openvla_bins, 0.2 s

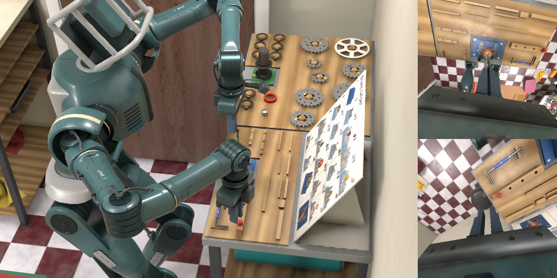R 69 192 1751, 5 74 67, 51 -59 62, 13. L 64 -33 1892, 4 75 66, -27 64 -72, 3. Base. Camera 1428, -5 -74 -67

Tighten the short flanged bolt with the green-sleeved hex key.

128 128 128 128 128 128 30 128 130 126 125 88 92 9 128 128 128
